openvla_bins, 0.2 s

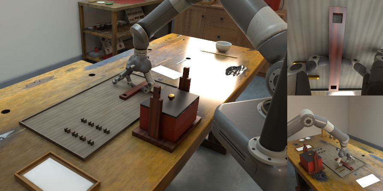R -26 -31 1244, -7 87 48, -82 -32 47, 32, tips 0 -29 158, 30 122 160, 0 26 160, -30 125 157. Base. Camera 567, 4 -88 -47

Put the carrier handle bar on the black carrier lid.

128 128 128 128 128 128 47 128 132 126 128 128 128 128 126 127 128 127 129 128 128 128
